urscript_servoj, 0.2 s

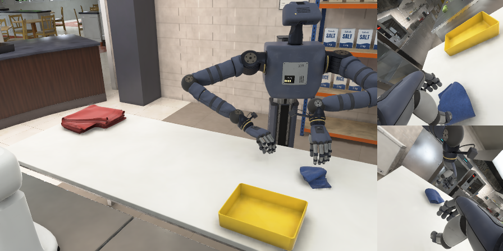R joints 41 73 -83 128 -18 -13 76, 410 -146 57, 31 35 -88, 59 65 47, 38, tips 15 20 124, 21 73 126, 4 73 125, -13 74 122, -28 76 109. L joints 78 24 -97 107 33 -81 91, 544 25 98, 10 0 -99, -99 1 -10, 63, tips 15 -8 125, 21 -86 125, 4 -86 125, -12 -86 121, -28 -88 109. Torso joints 692. Base. Camera 1762 -345 783, -91 -12 -41, -11 99 -4
servoj([0.7085, 1.2682, -1.4407, 2.2275, -0.3104, -0.2229, 1.3237]) # right
rq_move(153) # right
set_thumb([0.015, 0.020, 0.124]) # right
set_index([0.021, 0.073, 0.126]) # right
set_middle([0.004, 0.073, 0.125]) # right
set_ring([-0.013, 0.074, 0.122]) # right
set_little([-0.028, 0.076, 0.109]) # right
servoj([1.3694, 0.4253, -1.6880, 1.8753, 0.5792, -1.4088, 1.5870]) # left
rq_move(88) # left
set_thumb([0.015, -0.008, 0.125]) # left
set_index([0.021, -0.086, 0.125]) # left
set_middle([0.004, -0.086, 0.125]) # left
set_ring([-0.012, -0.086, 0.121]) # left
set_little([-0.028, -0.088, 0.109]) # left
set_torso([0.692])
set_base([0.000, 0.000, 0.0000])

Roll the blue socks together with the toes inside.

servoj([0.7093, 1.2679, -1.4415, 2.2280, -0.3097, -0.2238, 1.3230]) # right
set_thumb([0.015, 0.021, 0.125]) # right
set_middle([0.004, 0.074, 0.125]) # right
servoj([1.3579, 0.4327, -1.6931, 1.8888, 0.5547, -1.4055, 1.6036]) # left
set_thumb([0.015, -0.008, 0.124]) # left
set_little([-0.027, -0.088, 0.109]) # left
set_base([0.000, 0.000, -0.0002])
